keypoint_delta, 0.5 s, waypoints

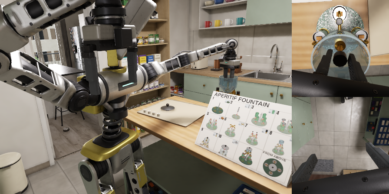R -72 93 432, 0 100 0, 58 0 81, 110. L 487 267 1173, 0 100 0, -38 0 92, 36. Base. Camera 555, -1 29 96, 100 5 0

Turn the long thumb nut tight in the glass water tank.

R500500500 L501500500466499454534499547 B500500500
